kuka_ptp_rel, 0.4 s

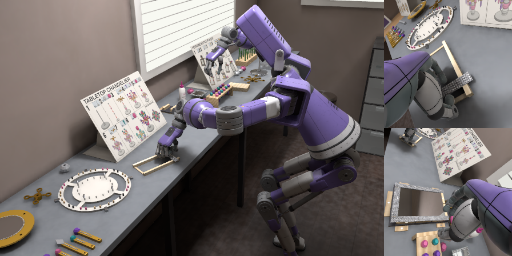R joints 148 74 -83 116 107 -74 1, 471 -231 203, 0 0 -100, 71 70 0, 35, tips 15 22 125, 23 71 125, 6 72 126, -10 40 66. L joints 135 61 -107 108 57 -88 106, 554 337 8, -2 -3 -100, -56 -82 4, 16, tips 17 -25 107, 17 -69 108, 6 -44 74, -10 -40 66. Torso joints 254. Base. Camera 76 1629 827, 25 -86 -45, -97 -26 -3

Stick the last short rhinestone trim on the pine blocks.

R: GRIP(34.6)
L: GRIP(7.5)
L: SET_thumb({thumb_x 0.8, thumb_y -4.8, thumb_z 0.0})
L: SET_index({index_x 1.0, index_y 8.7, index_z 0.1})
